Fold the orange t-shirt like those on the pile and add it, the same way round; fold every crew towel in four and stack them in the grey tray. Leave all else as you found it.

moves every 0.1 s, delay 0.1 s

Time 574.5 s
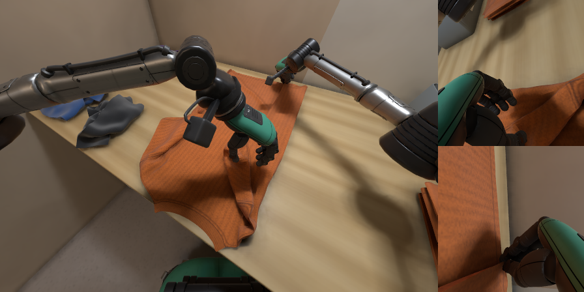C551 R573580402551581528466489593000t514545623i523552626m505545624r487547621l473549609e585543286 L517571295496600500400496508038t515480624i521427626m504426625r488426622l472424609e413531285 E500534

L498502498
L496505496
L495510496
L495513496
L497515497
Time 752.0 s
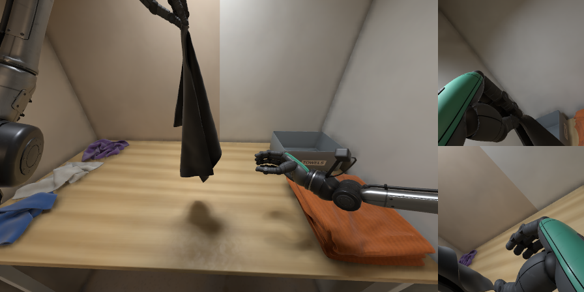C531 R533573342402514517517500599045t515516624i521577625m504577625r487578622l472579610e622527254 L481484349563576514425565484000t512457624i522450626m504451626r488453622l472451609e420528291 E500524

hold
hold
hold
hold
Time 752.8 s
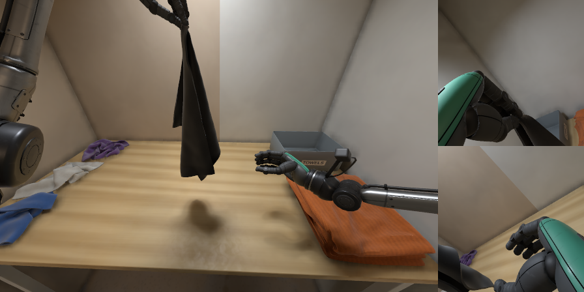C531 R533573342402514517517500599045t515516624i521577625m504577625r487578622l472579610e622527254 L481484349563576514425565484000t512457624i522450626m504451626r488453622l472451609e420528291 E500524

hold
hold
hold
hold
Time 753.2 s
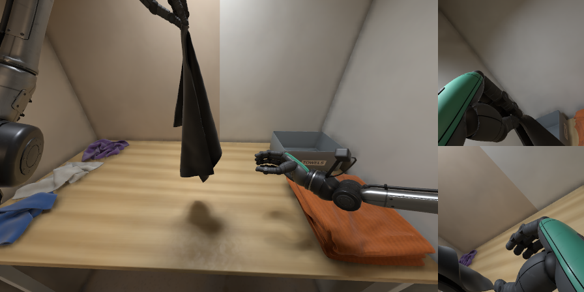C531 R533573342402514517517500599045t515516624i521577625m504577625r487578622l472579610e622527254 L481484349563576514425565484000t512457624i522450626m504451626r488453622l472451609e420528291 E500524

hold
hold
hold
hold
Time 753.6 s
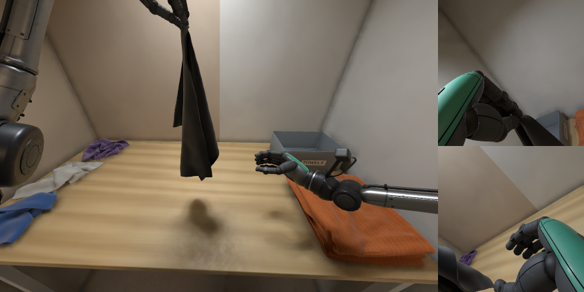C531 R533573342402514517517500599045t515516624i521577625m504577625r487578622l472579610e622527254 L481484349563576514425565484000t512457624i522450626m504451626r488453622l472451609e420528291 E500524

hold
hold
hold
hold
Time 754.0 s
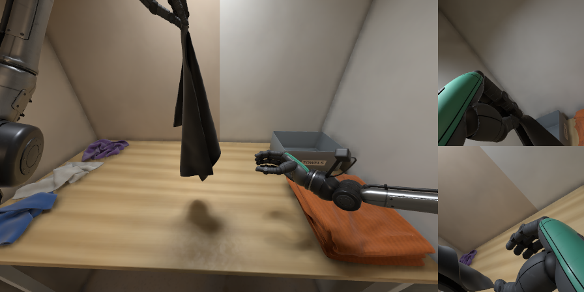C531 R533573342402514517517500599045t515516624i521577625m504577625r487578622l472579610e622527254 L481484349563576514425565484000t512457624i522450626m504451626r488453622l472451609e420528291 E500524

hold
hold
hold
hold
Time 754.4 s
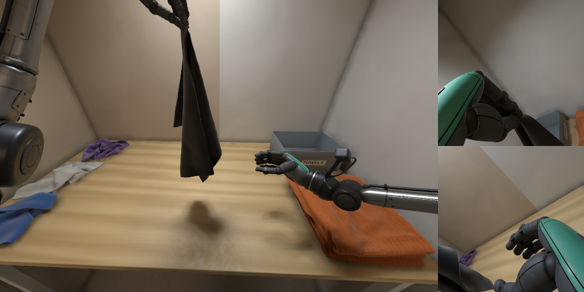C531 R533573342402514517517500599045t515516624i521577625m504577625r487578622l472579610e622527254 L481484349563576514425565484000t512457624i522450626m504451626r488453622l472451609e420528291 E500524

hold
hold
hold
hold
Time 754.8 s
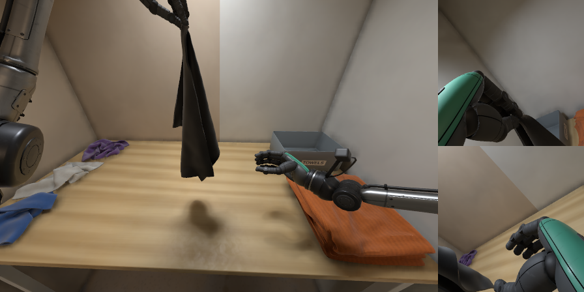C531 R533573342402514517517500599045t515516624i521577625m504577625r487578622l472579610e622527254 L481484349563576514425565484000t512457624i522450626m504451626r488453622l472451609e420528291 E500524

hold
hold
hold
hold
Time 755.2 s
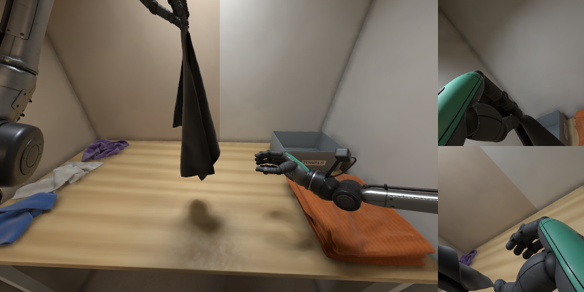C531 R533573342402514517517500599045t515516624i521577625m504577625r487578622l472579610e622527254 L481484349563576514425565484000t512457624i522450626m504451626r488453622l472451609e420528291 E500524

hold
hold
hold
hold
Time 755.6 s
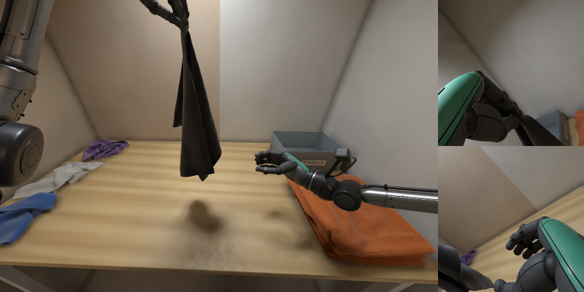C531 R533573342402514517517500599045t515516624i521577625m504577625r487578622l472579610e622527254 L481484349563576514425565484000t512457624i522450626m504451626r488453622l472451609e420528291 E500524

hold
hold
hold
hold
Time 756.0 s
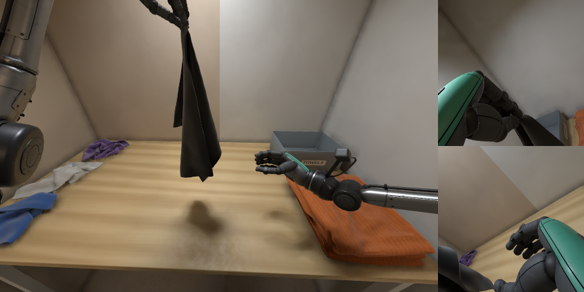C531 R533573342402514517517500599045t515516624i521577625m504577625r487578622l472579610e622527254 L481484349563576514425565484000t512457624i522450626m504451626r488453622l472451609e420528291 E500524

hold
hold
hold
hold
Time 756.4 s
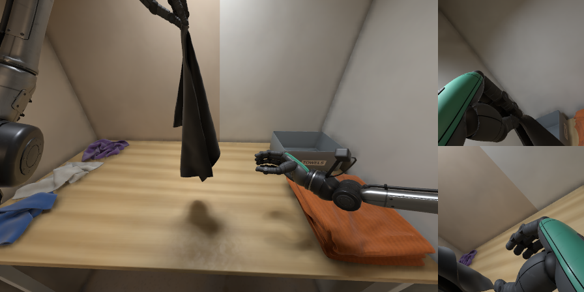C531 R533573342402514517517500599045t515516624i521577625m504577625r487578622l472579610e622527254 L481484349563576514425565484000t512457624i522450626m504451626r488453622l472451609e420528291 E500524

hold
hold
hold
hold
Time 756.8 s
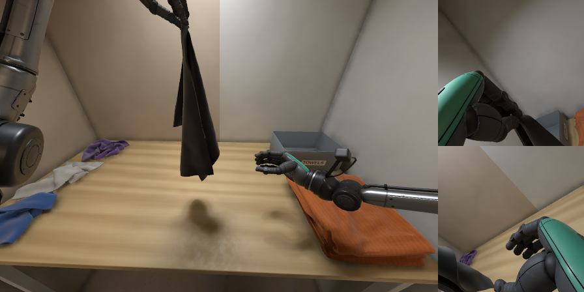C531 R533573342402514517517500599045t515516624i521577625m504577625r487578622l472579610e622527254 L481484349563576514425565484000t512457624i522450626m504451626r488453622l472451609e420528291 E500524

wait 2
Re502507498
Re505514494
Re506518492 Le501501500
Re505517492
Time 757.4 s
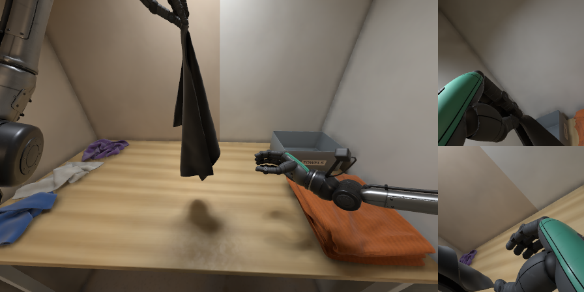C531 R533572342402514517517500599045t515516624i521577625m504577625r487578622l472579610e623529253 L481484349563576514425565484000t512457624i522450626m504451626r488453622l472451609e420528291 E500524

Re504516492
hold
hold
hold
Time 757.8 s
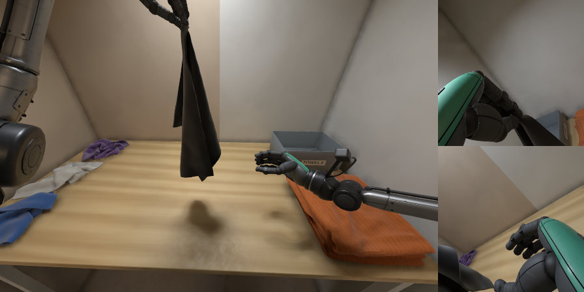C531 R533573342402514517517500599045t515516624i521577625m504577625r487578622l472579610e625536250 L481484349563576514425565484000t512457624i522450626m504451626r488453622l472451609e420528291 E500524

hold
hold
hold
hold
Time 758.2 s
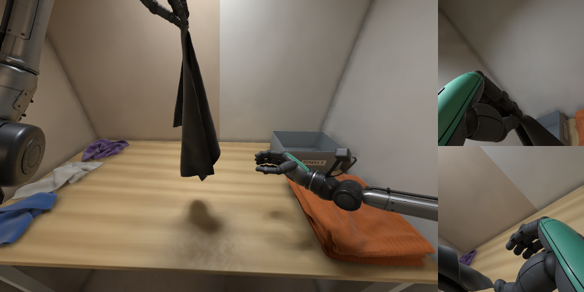C531 R533572342402514517517500599045t515516624i521577625m504577625r487578622l472579610e625536250 L481484349563576514425565484000t512457624i522450626m504451626r488453622l472451609e420528291 E500524

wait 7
R502500499
R506501499500501499500
R510502498499501498500
R513503497499501497500
R516503496499502496500
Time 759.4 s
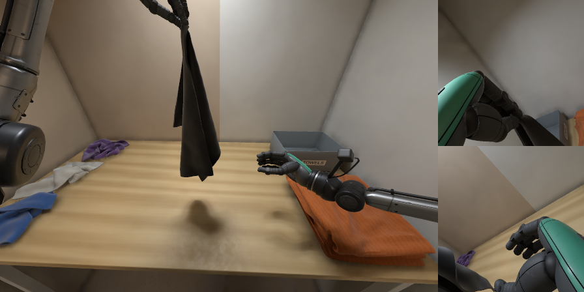C531 R535573342403516517518500598045t515516624i521577625m504577625r487578622l472579610e626536248 L481484349563576514425565484000t512457624i522450626m504451626r488453622l472451609e420528291 E500524

R519505496499502496500e505499486
R521505495499503496500e505499484
R522506495498503496500e505502482
R522508493497504496500e506507479
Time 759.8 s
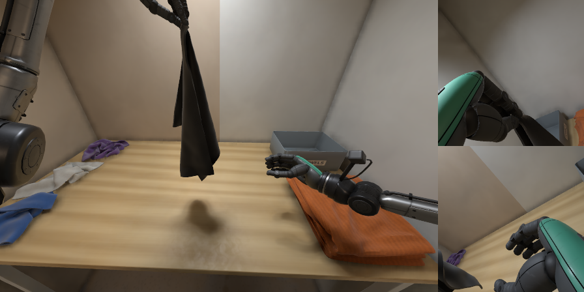C531 R543575340404521520521501598045t515516624i521577625m504577625r487578622l472579610e628536242 L481484349563576514425565484000t512457624i522450626m504451626r488453622l472451609e420528291 E500524

R521509493497504497500e505510479
R518510493497504498500e503512480
R515512494497504499500e502515482
R510512494497504500500e500517484
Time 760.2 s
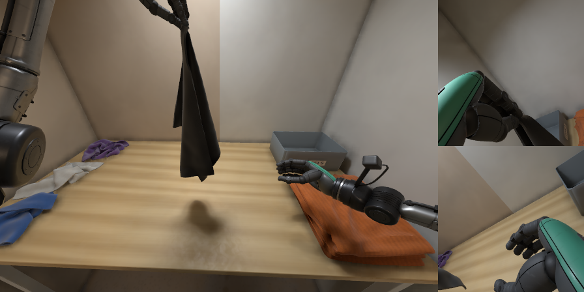C531 R551579338407526524526504596045t515516624i521577625m504577625r487578622l472579610e629541234 L481485349563576514425565484000t512457624i522450626m504451626r488453622l472451609e420528291 E500524

R503511495497504501500e499524486 L500500500e501501500
R496509497498503502500e497528489 Le499498499
R488507498499502503500e496530494
R481506498499501504500e494530499 L500498499500500500500
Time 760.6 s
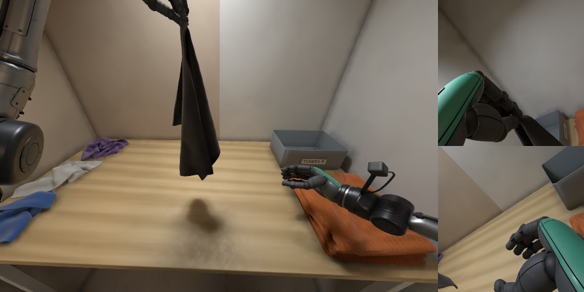C532 R554582336408527528531507595045t515516624i521577625m504577625r487578622l472579610e629548227 L481484349563576514425564484000t512457624i522450626m504451626r488453622l472451609e420527291 E500524

R475506500499501504500e492532505
R469501502500500504500e491530509
R465497503502498503500e490527514
R462494502502497503500e490524517
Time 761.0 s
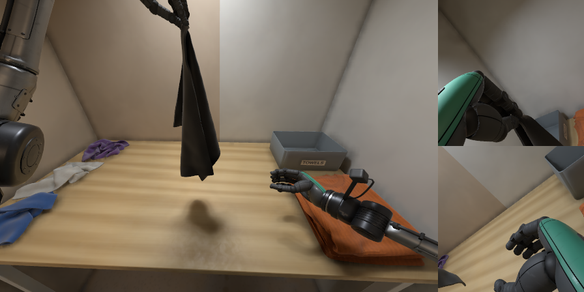C531 R545585336407522530532510594045t515516624i521577625m504577625r487578622l472579610e626562229 L481484349563577514425564484000t512457624i522450626m504451626r488453622l472451609e420528291 E500524

R461490501503497503500e489521519
R460487499504497503500e489517520
R461486498504497503500e489514521
R464487497504496502500e490511521
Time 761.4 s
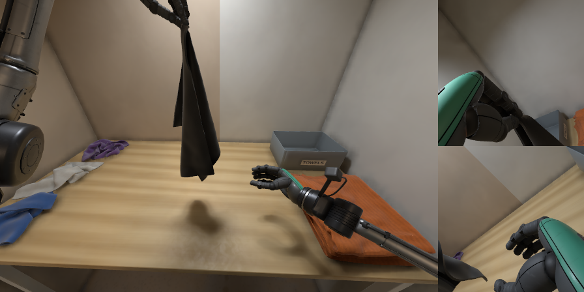C531 R527582336405516526528507596045t515516624i521577625m504577625r487578622l472579610e622571237 L481484349563577514425564484000t512457624i522450626m504451626r488453622l472451609e420528291 E500524

R468487497504496501500e490508519
R472487497504497501500e491505517
R476488496503497501500e493503515
R481492496502498501500e495503512
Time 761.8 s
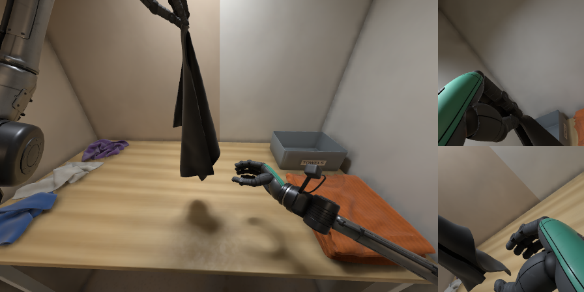C531 R515577335403512522523503597045t515516624i521577625m504577625r487578622l472579610e617575245 L481484349563577514425564484000t512457624i522450626m504451626r488453622l472451609e420527291 E500524

R488494497502498501500
R493496498501499500500
hold
hold
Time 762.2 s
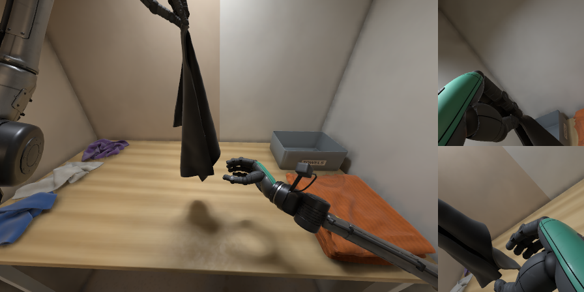C531 R508573334403510520520500598045t515516624i521577625m504577625r487578622l472579610e616576248 L481484349563577514425564484000t512457624i522450626m504451626r488453622l472451609e420528291 E500524

hold
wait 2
R497500501t500504500i500497500m500497500r500496500l501498500
R494500502t500505500i500495500m500496500r500495500l500496500
R488501503t500505500i500495500m500496500r500495500l500496500
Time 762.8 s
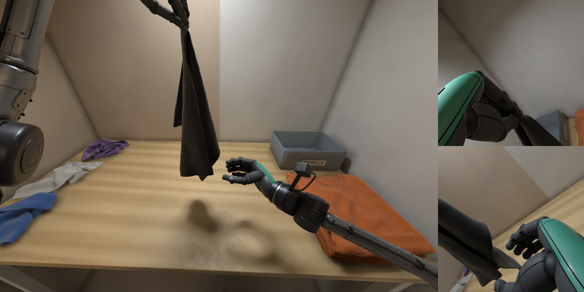C531 R507573334403511520520500598044t515517624i521576625m504576625r487577622l472579610e615576249 L481484349563577514425564484000t512457624i522450626m504451626r488453622l472451609e420528291 E500524

R485501503t500504500i500496500m500496500r500496500l500497500
R482502504t500503500m500499500l500497500
R482502504t501514497i500492498m500497499
R482501504t500501500i500499500m500500501
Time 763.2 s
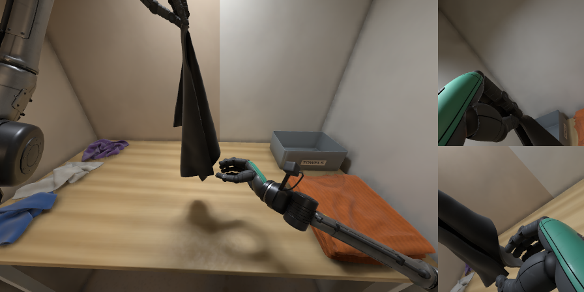C531 R503574335403511520520500598034t515522624i521571625m504572625r487572622l472575610e611580252 L481484349563577514425564484000t512457624i522450626m504451626r488453622l472451609e420528291 E500524

R483501504t500508498i500494499m500497500r500494500l500494500
R487501503t499494502i500504501m500500501r500500499l501500500e490505509
R491501502r500501500e494502506
R496500501l500503500
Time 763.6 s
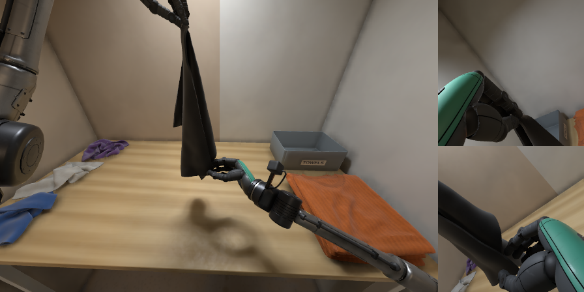C531 R495575337403511520520500598023t515529623i521566625m504570625r487568622l472570610e606583257 L481484349563577514425564484000t512457624i522450626m504451626r488453622l472451609e420528291 E500524

hold
Rt500499500
hold
hold
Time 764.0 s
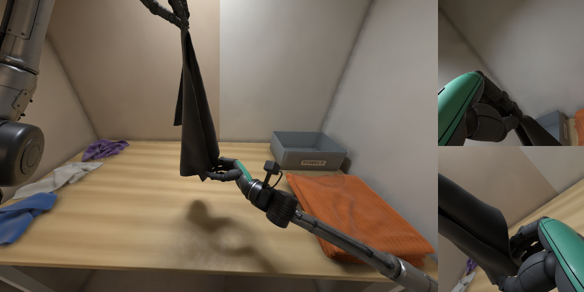C531 R494575337403511520520500598031t515524625i521570625m504570626r487571622l472573610e605583258 L481485349563577514425564484000t512457624i522450626m504451626r488453622l472451609e420528291 E500524

hold
hold
hold
hold
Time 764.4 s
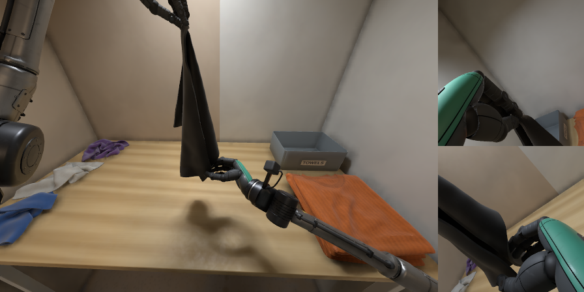C531 R494575337403511520520500598031t515524625i521570625m504570626r487571622l472573610e605583258 L481485349563577514425564484000t512457624i522450626m504451626r488453622l472451609e420528291 E500524

hold
hold
R503500500
R507501499
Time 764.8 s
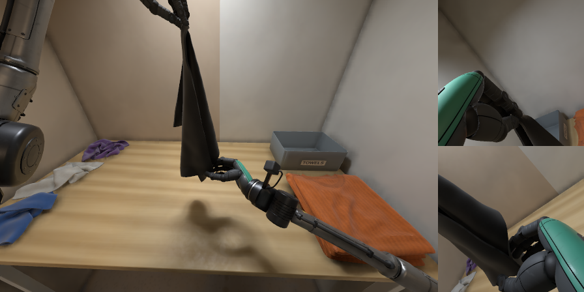C531 R494575337403511520520500598031t515524625i521570625m504570626r487571622l472573610e605583258 L481485349563577514425564484000t512457624i522450626m504451626r488453622l472451609e420528291 E500524

R511501499
R513501498
R511500497
R508500496
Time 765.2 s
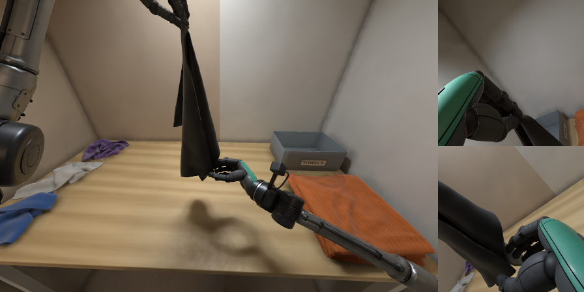C531 R498576337403511520520500598031t515524625i521570625m504570626r487571622l472573610e608582255 L481485349563576514425564484000t512457624i522450626m504451626r488453622l472451609e420528291 E500524

R504500493
R501500491
R499500491
R499499493
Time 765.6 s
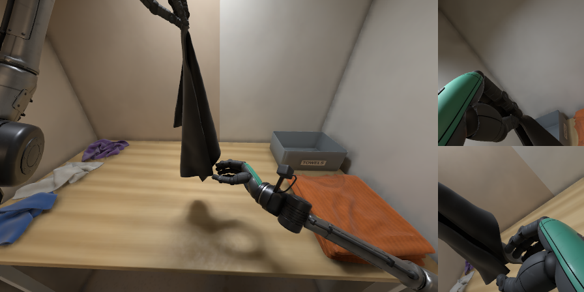C531 R500576335403511520520500598031t515524625i521570625m504570626r487571622l472573610e610581252 L481485349563576514425564484000t512457624i522450626m504451626r488453622l472451609e420528291 E500524

R499499495
R500500498
hold
hold
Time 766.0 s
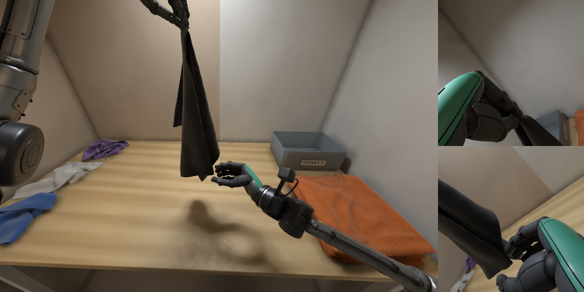C531 R500576332403511520520500598031t515524625i521570625m504570626r487571622l472573610e610582251 L481485349563577514425564484000t512457624i522450626m504451626r488453622l472451609e420528291 E500524

R498506503
R495511505
R493510504
R492505502
R493502500
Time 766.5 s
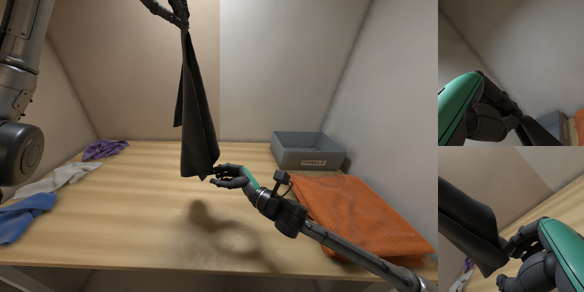C531 R498579334403511520520500598031t515524625i521570625m504570626r487571622l472573610e608584252 L481485349563577514425564484000t512457624i522450626m504451626r488453622l472451609e420528291 E500524

R493500499
R494499496
R495499495e499501501
R495498493e500500501
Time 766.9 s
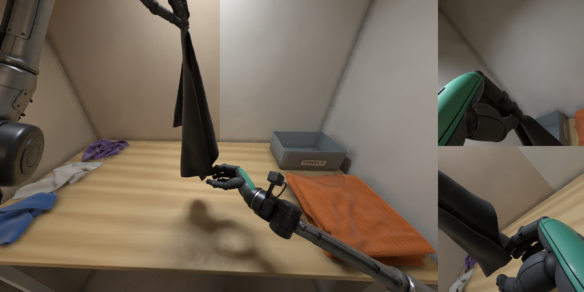C531 R495579334403511520520500598031t515524625i521570625m504570626r487571622l472573610e606586252 L481485349563577514425564484000t512457624i522450626m504451626r488453622l472451609e420528291 E500524

R496496494
R497494494
R497494495
R497494495
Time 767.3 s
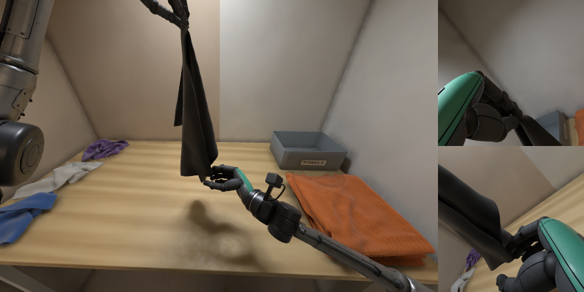C531 R494578331403511520520500598031t515524625i521570625m504570626r487571622l472573610e606586253 L481484349563577514425564484000t512457624i522450626m504451626r488453622l472451609e420528291 E500524

R497495497
hold
R499498499
hold
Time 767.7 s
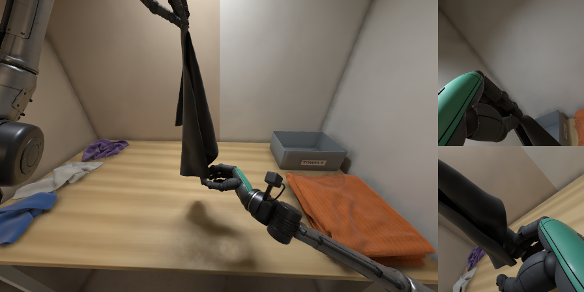C531 R493576330403511520520500598031t515524625i521570625m504570626r487571622l472573610e605586253 L481484349563577514425564484000t512457624i522450626m504451626r488453622l472451609e420528291 E500524

hold
hold
R500500500
hold
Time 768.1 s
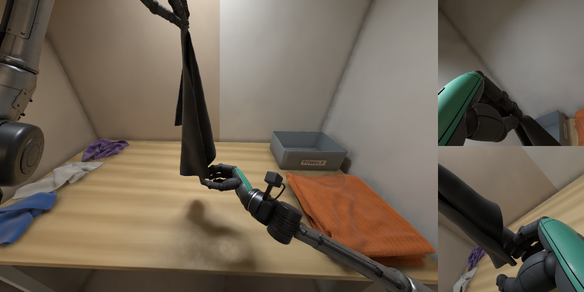C531 R492576330403511520520500598031t515524625i521570625m504570626r487571622l472573610e605586253 L481484349563577514425564484000t512457624i522450626m504451626r488453622l472451609e420528291 E500524

hold
hold
hold
hold
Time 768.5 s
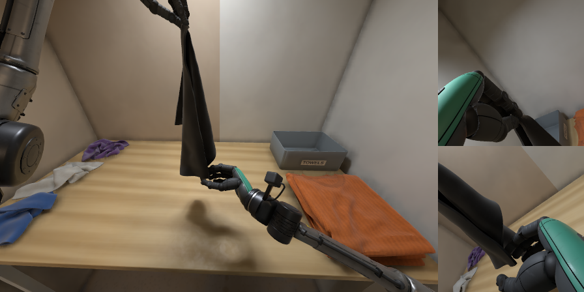C531 R492576330403511520520500598031t515524625i521570625m504570626r487571622l472573610e605586253 L481484349563577514425564484000t512457624i522450626m504451626r488453622l472451609e420528291 E500524

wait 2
R500500501
R499501506
R499503511
R499503509
hold
